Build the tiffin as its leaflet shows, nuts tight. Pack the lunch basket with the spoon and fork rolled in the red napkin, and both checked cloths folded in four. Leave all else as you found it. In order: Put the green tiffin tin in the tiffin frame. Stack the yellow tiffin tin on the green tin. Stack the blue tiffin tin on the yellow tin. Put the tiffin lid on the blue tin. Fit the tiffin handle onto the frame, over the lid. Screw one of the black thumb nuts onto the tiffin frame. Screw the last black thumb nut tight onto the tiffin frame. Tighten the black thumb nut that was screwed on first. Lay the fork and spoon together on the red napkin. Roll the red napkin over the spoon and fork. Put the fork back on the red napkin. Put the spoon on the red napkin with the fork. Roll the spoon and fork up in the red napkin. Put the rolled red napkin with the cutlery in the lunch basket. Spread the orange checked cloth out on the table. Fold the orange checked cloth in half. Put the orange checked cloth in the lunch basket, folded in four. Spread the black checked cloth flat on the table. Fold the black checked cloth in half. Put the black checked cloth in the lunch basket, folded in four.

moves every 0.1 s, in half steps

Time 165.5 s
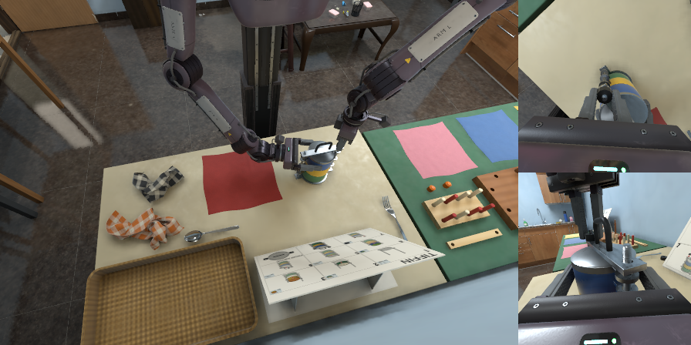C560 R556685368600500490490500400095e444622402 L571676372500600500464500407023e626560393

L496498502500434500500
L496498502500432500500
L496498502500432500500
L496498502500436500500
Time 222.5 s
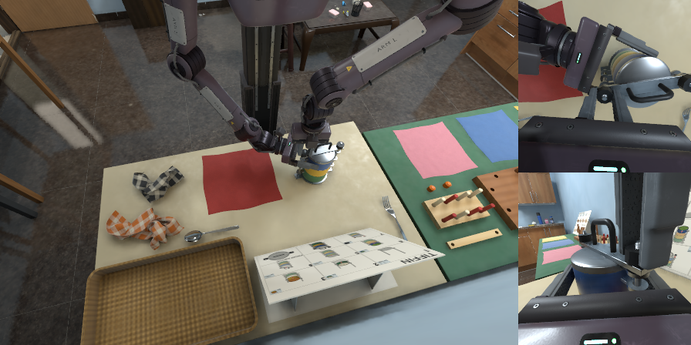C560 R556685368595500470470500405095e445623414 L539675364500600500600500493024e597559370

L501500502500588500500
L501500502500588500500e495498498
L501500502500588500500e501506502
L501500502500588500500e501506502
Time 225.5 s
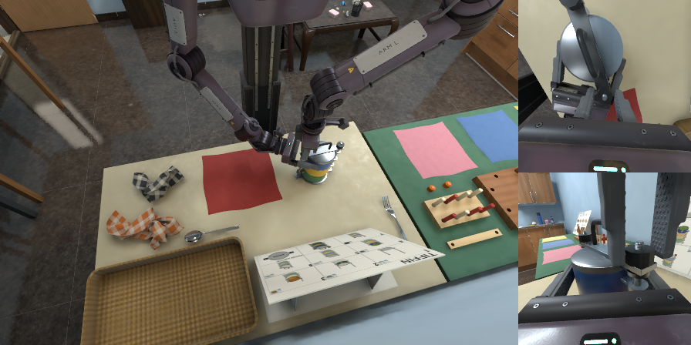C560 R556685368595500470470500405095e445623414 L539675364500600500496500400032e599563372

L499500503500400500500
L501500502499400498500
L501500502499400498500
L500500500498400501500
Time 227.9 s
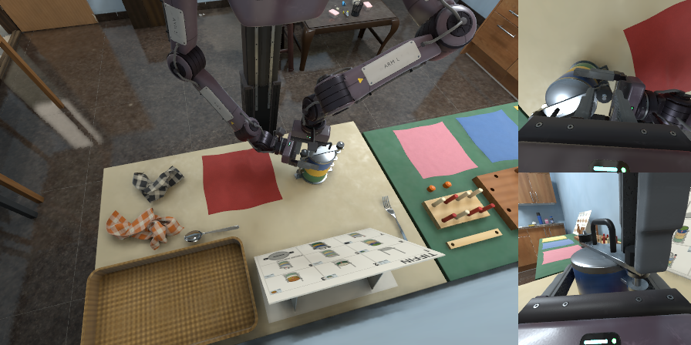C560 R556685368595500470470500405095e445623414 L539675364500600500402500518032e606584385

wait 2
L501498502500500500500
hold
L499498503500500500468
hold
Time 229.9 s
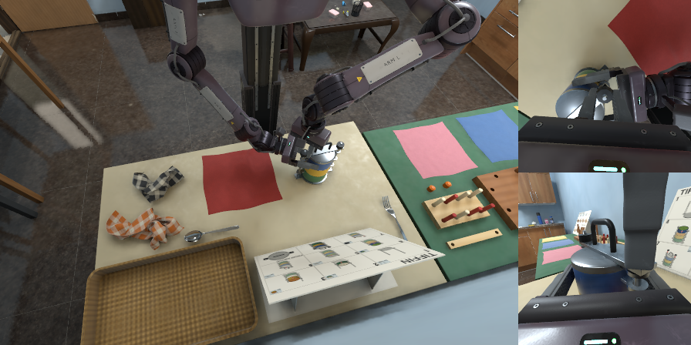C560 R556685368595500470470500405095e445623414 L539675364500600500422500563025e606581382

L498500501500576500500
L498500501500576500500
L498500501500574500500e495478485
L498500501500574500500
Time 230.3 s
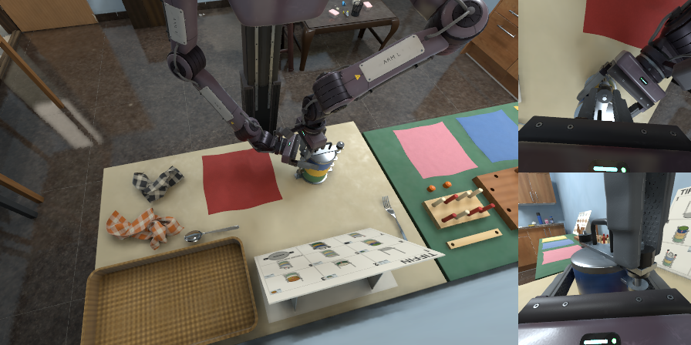C560 R556685368595500470470500405095e445623414 L539675364500600500470500595025e605576380

L498500501500576500500
L498500501500576500500
L498500501500570500500e491478487
L499500503500544500500
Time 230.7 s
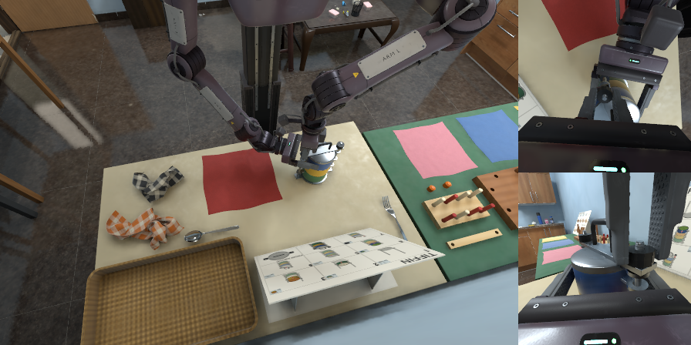C560 R556685368595500470470500405095e445623414 L539675364500600500525500597025e603572377

hold
hold
L499500503500534500500
L499500503500568500500
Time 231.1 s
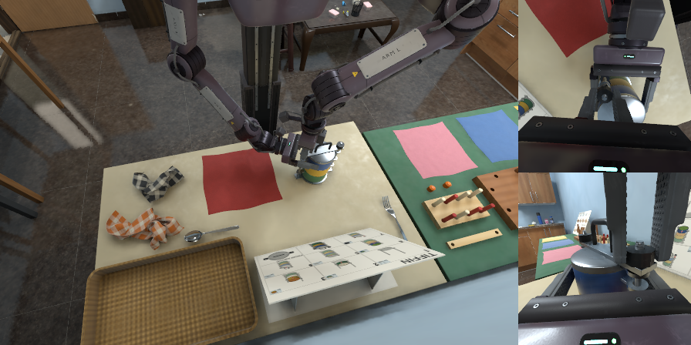C560 R556685368595500470470500405095e445623414 L539675364500600500542500591025e603570376

L499500503500578500500
L499500503502578499500e485472483
L499500503502578499500
L499500503500580500500
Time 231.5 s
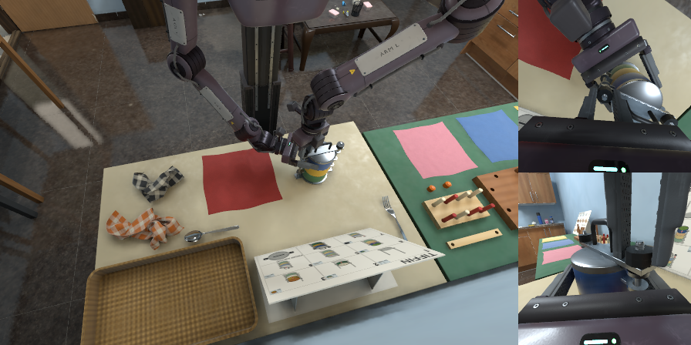C560 R556685368595500470470500405095e445623414 L539676364500600500586500551025e600565373

L499500503500580500500
L499500503500574500500
L499500503500546500500
hold
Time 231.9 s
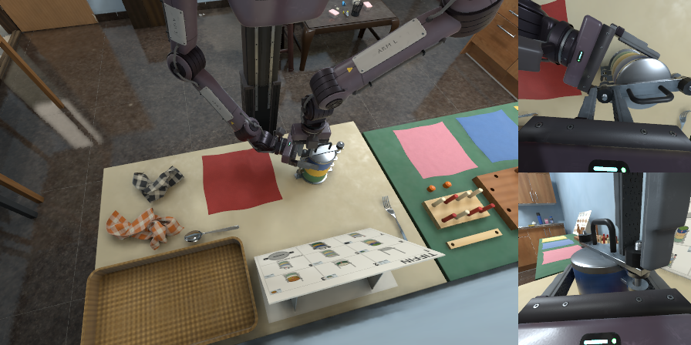C560 R556685368595500470470500405095e445623414 L539676364500600500600500504025e598561371

hold
L499500503500534500500e488486493
L499500503500568500500e488486493
L499500503500578500500e496494497
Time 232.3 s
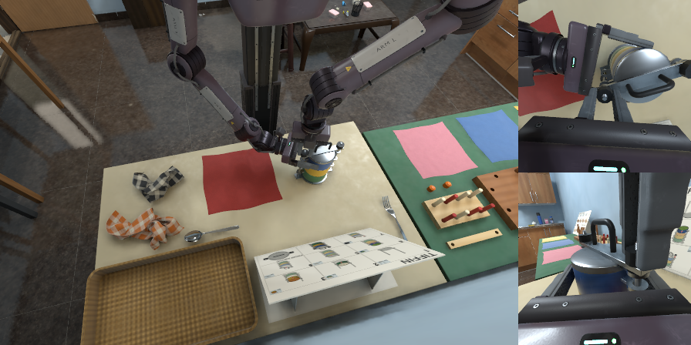C560 R556685368595500470470500405095e445623414 L539676364500600500597500477025e596559370

L499500503500572500500e497500499
L499500503500546500500
hold
hold
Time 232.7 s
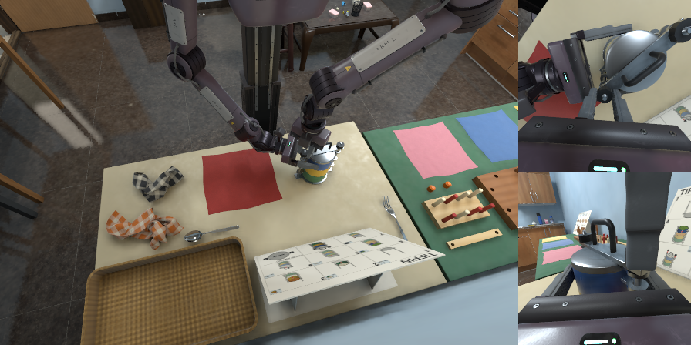C560 R556685368595500470470500405095e445623414 L539676364500600500583500445025e596558370

hold
L501500502500534500500e500500500
L501500502500568500500e501506502
L501500502500578500500e500500500
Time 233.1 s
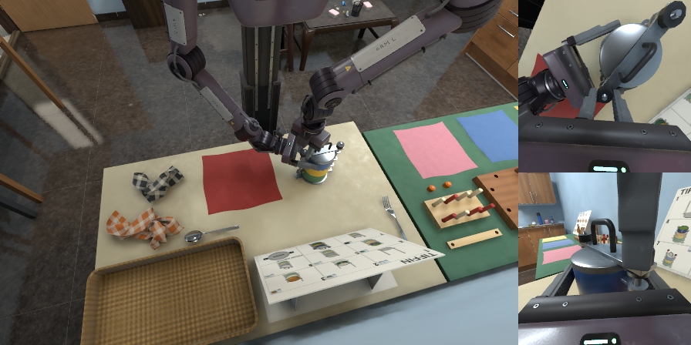C560 R556685368595500470470500405095e445623414 L539676364500600500567500426025e596559370

L501500502500574500500e500500500
L501500502500546500500
hold
hold
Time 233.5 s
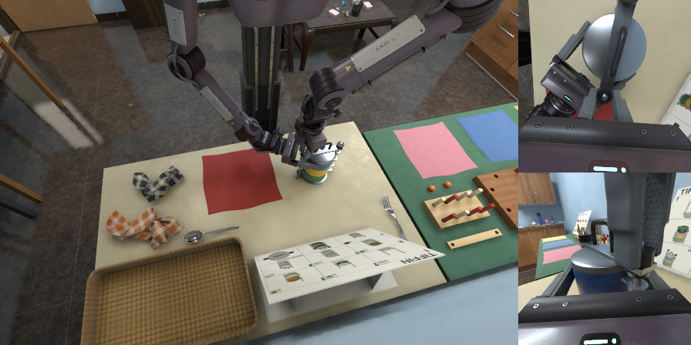C560 R556685368595500470470500405095e445623414 L539676364500600500537500407025e596558370

L501500502499534498500e500502500
L501500502500568500500e501506502
L501500502500578500500e497500499
L501500502500574500500e500500500
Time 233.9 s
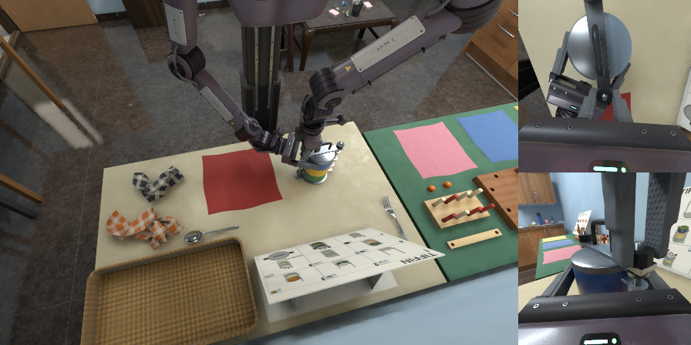C560 R556685368595500470470500405095e445623414 L539676364500600500498500400025e596558370

L501500502500546500500
L501500502500516500500
hold
hold
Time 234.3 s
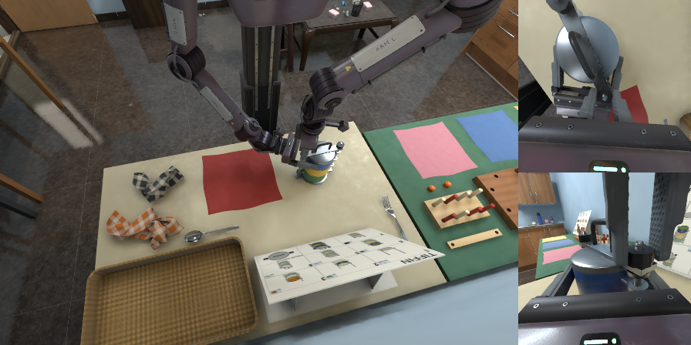C560 R556685368595500470470500405095e445623414 L539676364500600500477500403025e596558370

L501500502499534498500e495500498
L501500502499568498500e500502500
L501500502500580500500
L501498502500574500500
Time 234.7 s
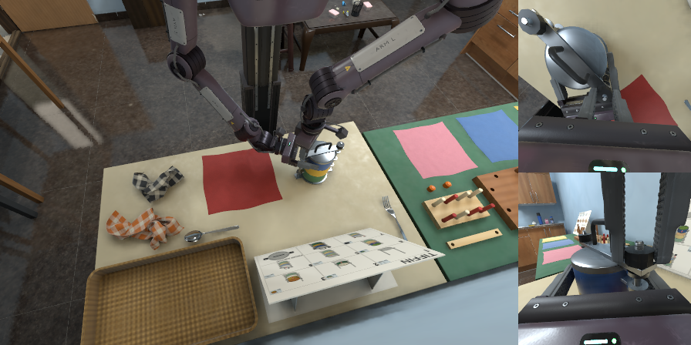C560 R556685368595500470470500405095e445623414 L539676364500600500440500420025e595558370

L501498502500546500500
hold
hold
L500498500500502500510
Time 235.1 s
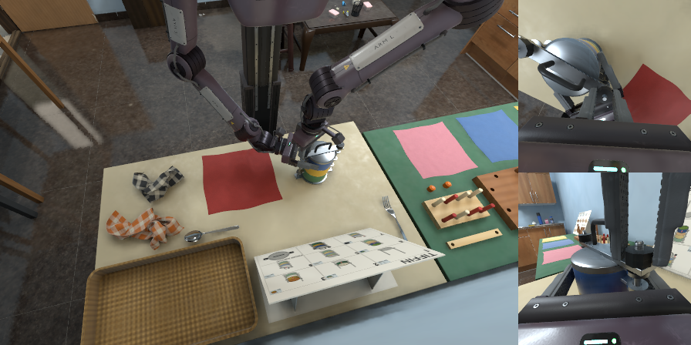C560 R556685368595500470470500405095e445623414 L539676364500600500426500433025e594556369

L500498500500502500507
L500498500499500498500
hold
hold
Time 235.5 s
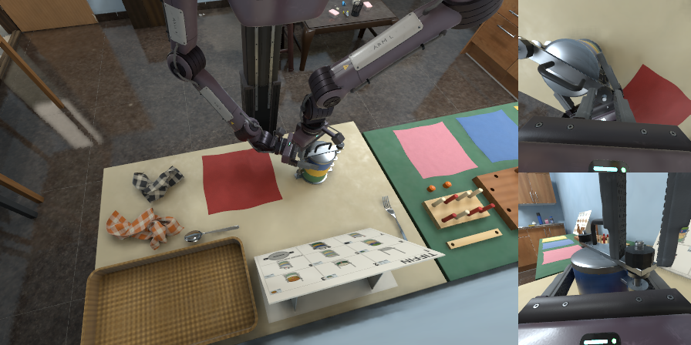C560 R556685368595500470470500405095e445623414 L539676364500600499425500434032e594556369

hold
L500500504
hold
hold
hold
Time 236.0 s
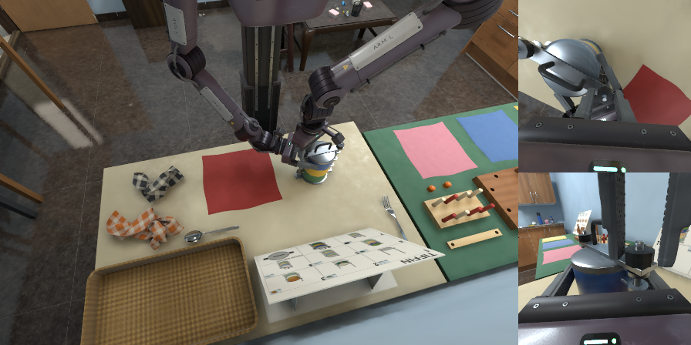C560 R556685368595500470470500405095e445623414 L539676364500600500425500434032e594556369

L499500503500458500500
L499498503500414500500
L501498502500400500500
L501500502498400501500
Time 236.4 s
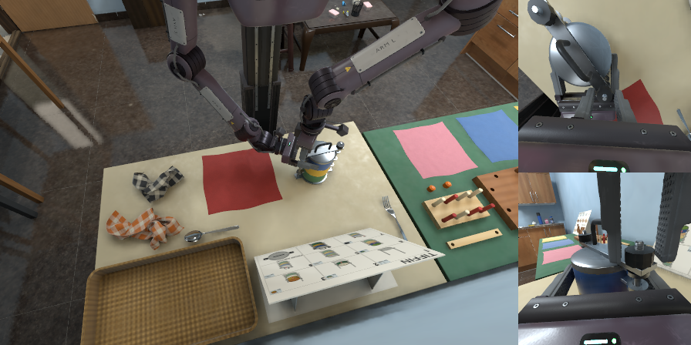C560 R556685368595500470470500405095e445623414 L539676364501600500468500405032e597561371

L499500503498400501500
L498498501500402500500
L498498501500400500500
L499500503500400500500
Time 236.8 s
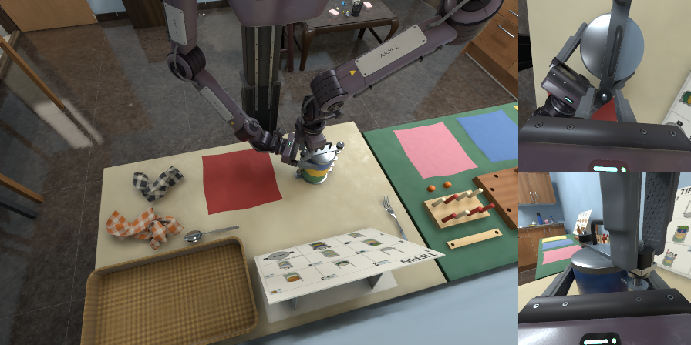C560 R556685368595500470470500405095e445623414 L539676364500600500542500409032e602568375

L501500502498400501500
L501498502497400499500
L499498503499400498500
L498500501500400500500
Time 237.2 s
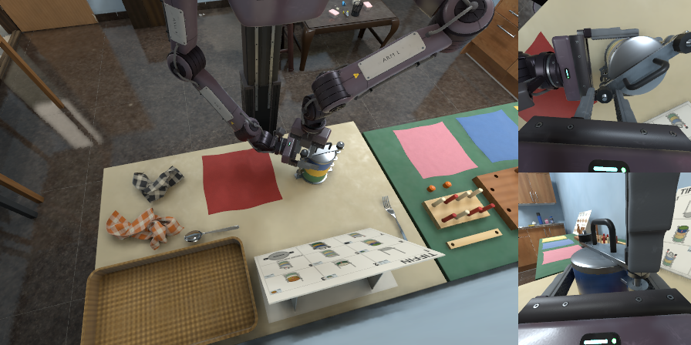C560 R556685368595500470470500405095e445623414 L539676364500600500593499464032e604575379

L498500501500400500500
L499500503500400500500e504522513
L499500503498402501500
L500498500498402501500
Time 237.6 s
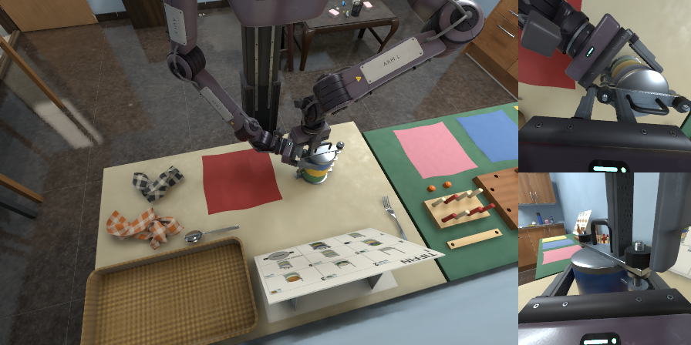C560 R556685368595500470470500405095e445623414 L539676364500600500592500539032e606580382

L499498503500400500500
L499500503500406500500e496504500
L499500503500444500500
L501498502500482500500
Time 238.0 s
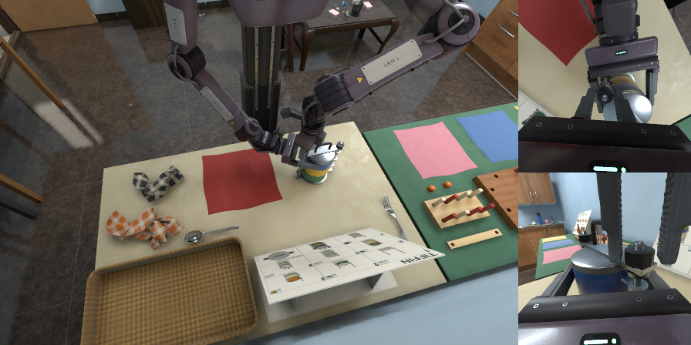C560 R556685368595500470470500405095e445623414 L539676364500600500552500586032e606583384

hold
L499498503
L499498503500500500468
hold
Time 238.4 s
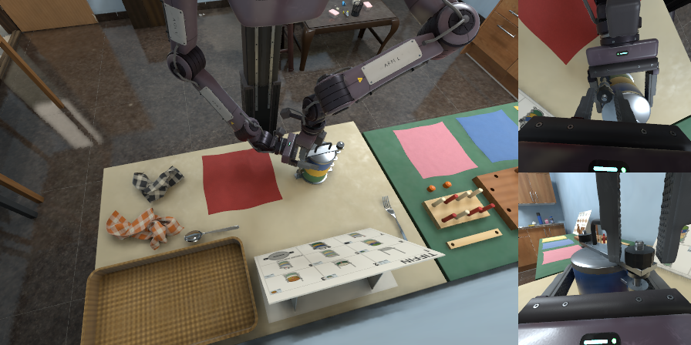C560 R556685368595500470470500405095e445623414 L539676364500600500550500586032e606583384

hold
hold
hold
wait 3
L499500503499524498500
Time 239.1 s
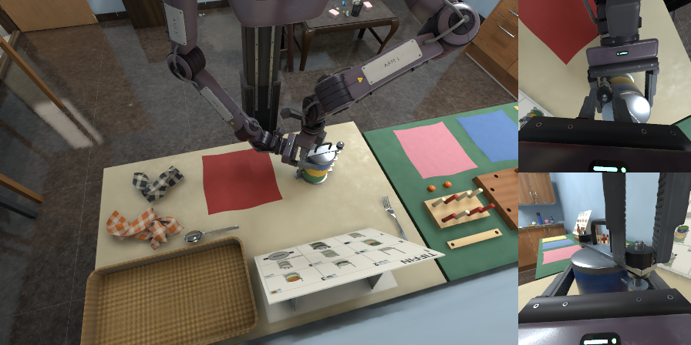C560 R556685368595500470470500405095e445623414 L539676364500600500553500585023e606583384

L499500503499546498500e494484487
L499500503500554500500
L499500503500552500500
L498500501500532500500
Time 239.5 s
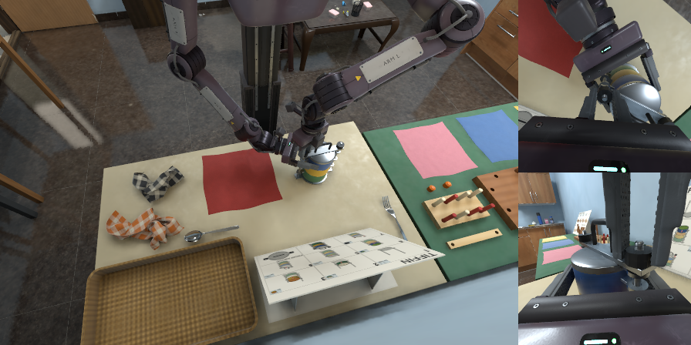C560 R556685368595500470470500405095e445622414 L539676364500600500580500560023e606579382

hold
hold
L498500501500524500500
L499500503500548500500
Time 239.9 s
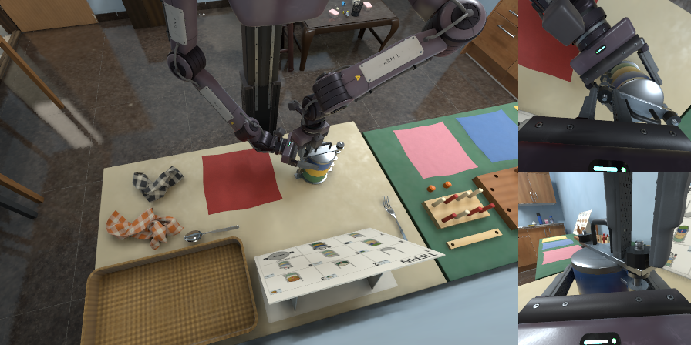C560 R556685368595500470470500405095e445622414 L539676364500600500588500548023e605579381

L500500500500554500500
L500500500500550500500
L500500500500532500500
hold
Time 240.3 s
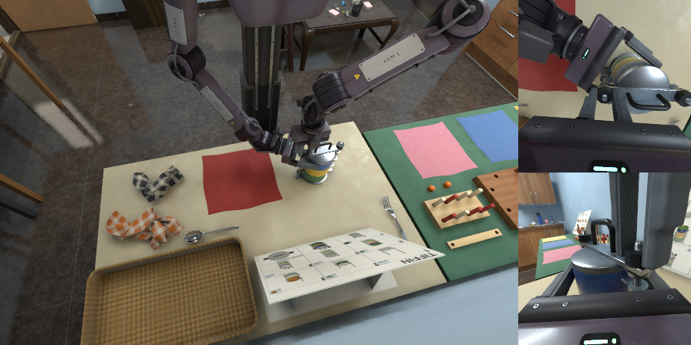C560 R556685368595500470470500405095e446623414 L539676364500600500598500520023e605576380

hold
L498500501500524500500
L498500501500546500500
L498500501500554500500
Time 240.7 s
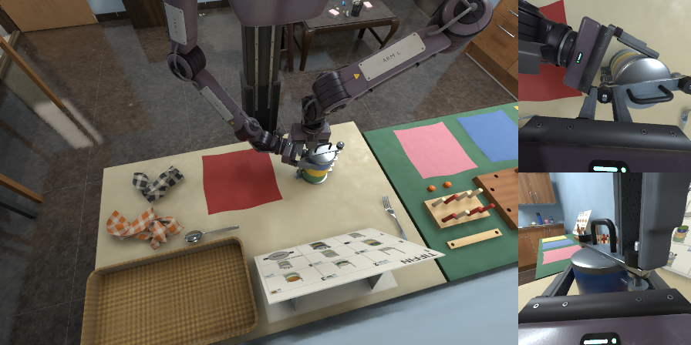C560 R556685368595500470470500405095e445622414 L539676364500600500600500498023e604575379

L498500501500552500500
L498500501500532500500
hold
hold
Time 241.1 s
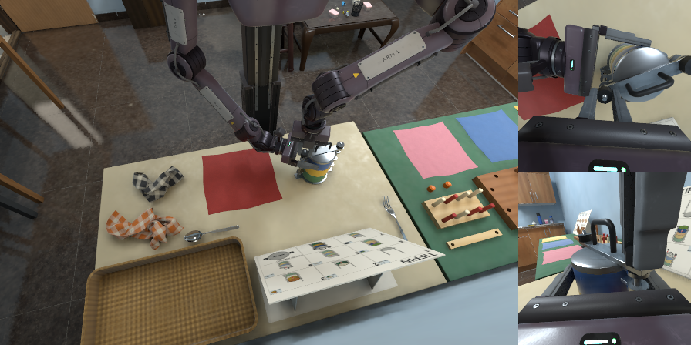C560 R556685368595500470470500405095e445623414 L539676364500600500598500479023e604573378

L498500501500524500500e493486490
L498500501500548500500
L498500501500554500500
L498498501500550500500
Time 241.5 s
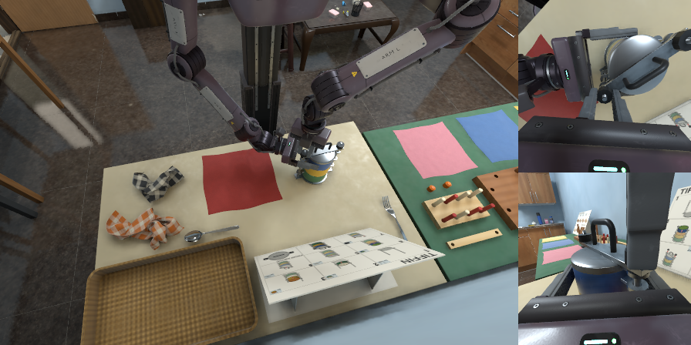C560 R556685368595500470470500405095e445623414 L539676364500600500586500449023e603570376

L498498501500532500500
hold
hold
L498498501498524501500
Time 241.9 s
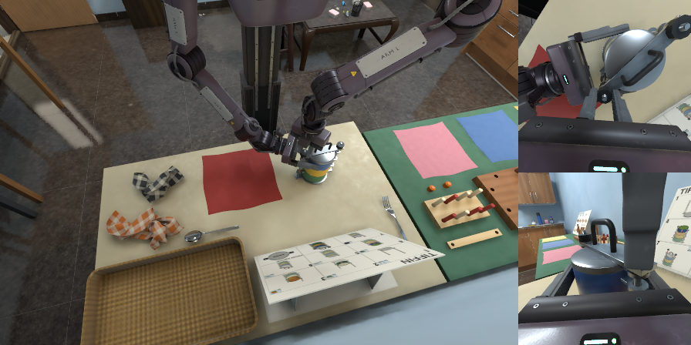C560 R556685368595500470470500405095e445623414 L539676364500600501579500439023e602569375

L498498501498548501500
L498498501500556500500
L498498501500552500500
L498498501500532500500
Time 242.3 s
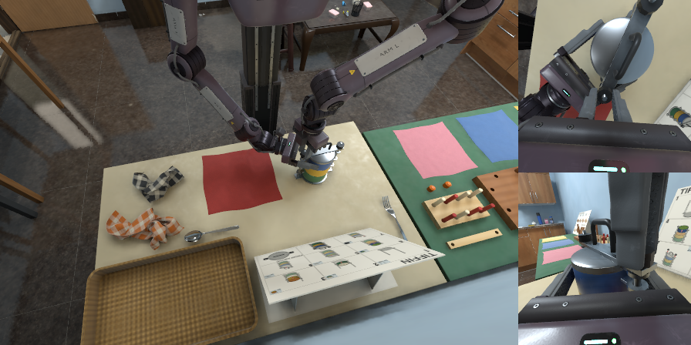C560 R556685368595500470470500405095e445623414 L539676364500600500551500414023e601566373

hold
hold
L498498501498524501500
L498498501498546501500
